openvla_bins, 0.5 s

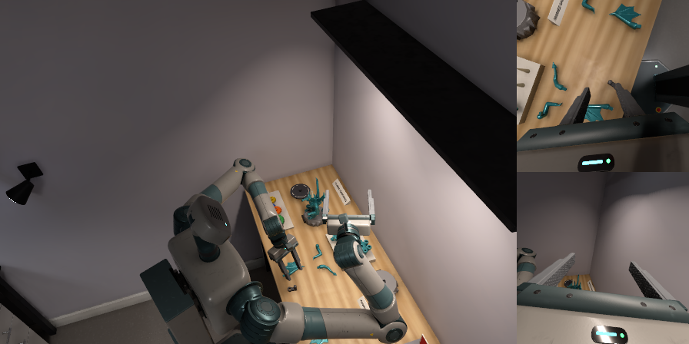R 304 76 1337, 17 -63 76, 97 -2 -24, 128. L 154 436 1718, 36 83 43, -74 53 -41, 60. Base. Camera 1611, -12 -71 -69

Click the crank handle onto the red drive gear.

128 128 128 128 128 128 255 128 141 130 129 131 130 120 128 128 128
